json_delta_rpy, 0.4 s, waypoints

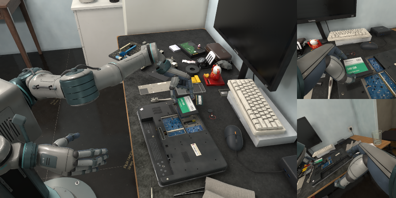R 411 89 175, 14 87 -48, 99 -13 6, 93, tips 15 -10 122, 21 103 119, 4 105 123, -13 105 119, -28 101 98. L 552 494 82, 38 -39 -84, -72 -70 0, 33, tips 16 -10 122, 15 -82 123, 7 -33 70, -8 -29 64, -17 -31 57. Camera 736 -169 691, -34 65 -67, 89 46 -1

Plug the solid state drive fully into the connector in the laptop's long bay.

{"right": {"position": {"x": 0.3, "y": 0.4, "z": -0.1}}, "left": {"position": {"x": 2.0, "y": 1.8, "z": -4.2}, "rotation": {"roll": 1.0, "pitch": 0.2, "yaw": -1.1}, "grip": 0.19, "thumb": {"thumb_x": 0.9, "thumb_y": -10.6, "thumb_z": -1.8}, "index": {"index_x": 1.2, "index_y": 10.1, "index_z": 0.1}, "middle": {"middle_x": 0.0, "middle_y": -0.1, "middle_z": 0.0}, "ring": {"ring_x": 0.4, "ring_y": -0.4, "ring_z": -0.8}, "little": {"little_x": 0.8, "little_y": 0.2, "little_z": 1.0}}}
